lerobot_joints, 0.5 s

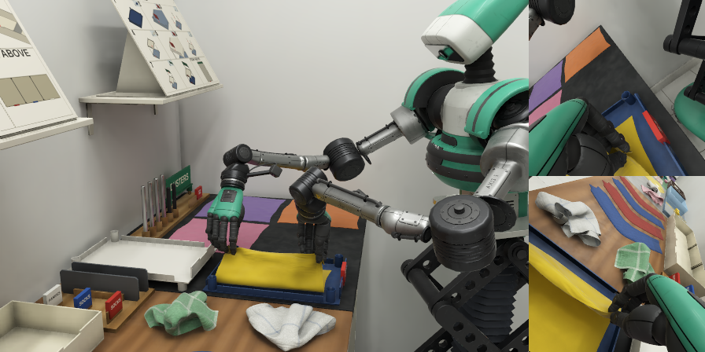R joints 59 10 -39 61 63 -76 -48, 597 -13 79, 1 -1 -100, 26 96 0, 0, tips 16 57 121, 23 67 126, 3 63 124, -12 60 122, -28 62 109. L joints 58 44 -65 106 94 -72 -55, 395 57 76, -1 0 -100, 27 96 0, 0, tips 12 -37 123, 21 -46 124, 3 -47 126, -13 -47 121, -28 -49 109. Torso joints 269. Base. Camera 582 1177 556, -5 -97 -25, -100 5 0
{"right_j1.pos": 58.8, "right_j2.pos": 10.1, "right_j3.pos": -39.1, "right_j4.pos": 61.2, "right_j5.pos": 63.1, "right_j6.pos": -75.6, "right_j7.pos": -47.7, "right_grip.pos": 0, "right_thumb_x.pos": 16.2, "right_thumb_y.pos": 56.7, "right_thumb_z.pos": 121.2, "right_index_x.pos": 22.6, "right_index_y.pos": 67.2, "right_index_z.pos": 125.6, "right_middle_x.pos": 3.2, "right_middle_y.pos": 63.4, "right_middle_z.pos": 124.1, "right_ring_x.pos": -12.4, "right_ring_y.pos": 60.2, "right_ring_z.pos": 121.7, "right_little_x.pos": -27.6, "right_little_y.pos": 62.1, "right_little_z.pos": 109.3, "left_j1.pos": 58.1, "left_j2.pos": 44.0, "left_j3.pos": -64.6, "left_j4.pos": 105.6, "left_j5.pos": 94.0, "left_j6.pos": -72.0, "left_j7.pos": -54.6, "left_grip.pos": 0, "left_thumb_x.pos": 12.0, "left_thumb_y.pos": -37.1, "left_thumb_z.pos": 122.6, "left_index_x.pos": 21.4, "left_index_y.pos": -45.8, "left_index_z.pos": 124.1, "left_middle_x.pos": 2.9, "left_middle_y.pos": -47.3, "left_middle_z.pos": 125.8, "left_ring_x.pos": -12.9, "left_ring_y.pos": -47.0, "left_ring_z.pos": 121.1, "left_little_x.pos": -27.8, "left_little_y.pos": -49.3, "left_little_z.pos": 109.2, "t1.pos": 268.5, "forward.pos": 0.0, "left.pos": 0.0, "turn_left.pos": 0.0}

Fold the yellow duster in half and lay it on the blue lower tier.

{"right_j1.pos": 55.2, "right_j2.pos": 13.2, "right_j3.pos": -38.3, "right_j4.pos": 63.2, "right_j5.pos": 63.9, "right_j6.pos": -74.6, "right_j7.pos": -50.3, "right_grip.pos": 0, "right_thumb_x.pos": 20.6, "right_thumb_y.pos": 87.0, "right_thumb_z.pos": 100.0, "right_index_x.pos": 20.0, "right_index_y.pos": 42.6, "right_index_z.pos": 116.7, "right_middle_x.pos": 4.1, "right_middle_y.pos": 54.5, "right_middle_z.pos": 120.4, "right_ring_x.pos": -12.4, "right_ring_y.pos": 60.8, "right_ring_z.pos": 121.7, "right_little_x.pos": -27.5, "right_little_y.pos": 62.7, "right_little_z.pos": 109.4, "left_j1.pos": 57.3, "left_j2.pos": 41.3, "left_j3.pos": -67.9, "left_j4.pos": 104.5, "left_j5.pos": 91.1, "left_j6.pos": -68.6, "left_j7.pos": -53.6, "left_grip.pos": 0, "left_thumb_x.pos": 19.9, "left_thumb_y.pos": -73.2, "left_thumb_z.pos": 103.3, "left_index_x.pos": 18.0, "left_index_y.pos": -25.5, "left_index_z.pos": 113.0, "left_middle_x.pos": 4.9, "left_middle_y.pos": -35.0, "left_middle_z.pos": 118.9, "left_ring_x.pos": -13.0, "left_ring_y.pos": -47.1, "left_ring_z.pos": 121.2, "left_little_x.pos": -27.8, "left_little_y.pos": -49.3, "left_little_z.pos": 109.2, "t1.pos": 268.6, "forward.pos": -0.2, "left.pos": 0.0, "turn_left.pos": 0.0}
